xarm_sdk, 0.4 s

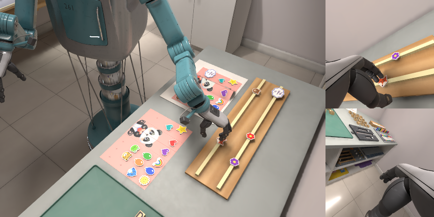R 456 -121 171, 0 0 -100, 100 0 0, 96, tips 15 -12 123, 21 106 124, 4 106 125. L 350 602 63, 0 0 -100, 18 -98 0, 43, tips 15 -18 124, 21 -76 126, 4 -76 126. Base. Camera 915 604 781, -65 -22 -73, -32 95 0
right.set_servo_cartesian([456.4, -121.1, 171.0, -180.0, 0.0, 90.0])
right.set_gripper_position(850)
right.move_thumb(15.0, -12.0, 123.1)
right.move_index(21.2, 105.6, 124.3)
right.move_middle(4.0, 106.3, 125.3)
left.set_servo_cartesian([350.0, 601.8, 63.5, 179.8, 0.1, 10.4])
left.set_gripper_position(380)
left.move_thumb(14.7, -18.2, 124.5)
left.move_index(20.9, -76.4, 125.8)
left.move_middle(3.7, -75.9, 125.6)
base.move(0.0, 0.0, 0.0)

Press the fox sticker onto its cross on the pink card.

right.set_servo_cartesian([456.7, -121.2, 170.8, -180.0, 0.0, 90.0])
left.set_servo_cartesian([335.4, 636.0, 53.1, 180.4, -0.3, 13.7])
left.set_gripper_position(378)
left.move_thumb(14.8, -18.3, 124.5)
left.move_index(20.8, -76.3, 125.8)
left.move_middle(3.7, -75.7, 125.6)
base.move(0.1, 0.0, 0.0)
